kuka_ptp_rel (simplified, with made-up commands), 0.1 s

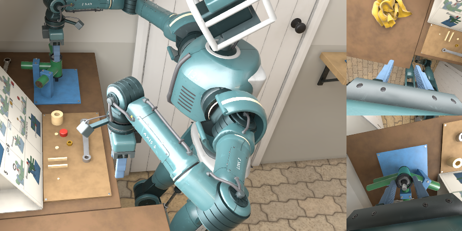R joints 82 65 -77 87 -94 96 -163, 483 -409 142, -1 0 -100, -7 100 0, 44. L joints 111 66 -81 118 111 -110 57, 355 280 294, 0 0 -100, 1 -100 0, 56. Torso joints 422. Base. Camera 496 950 1040, -27 -72 -64, -96 22 16

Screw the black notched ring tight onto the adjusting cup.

R: PTP_REL {A1 -0.14, A2 -0.01, A3 -0.06, A4 -0.01, A5 -0.05, A6 -0.19, A7 0.00}
R: GRIP(34.3)
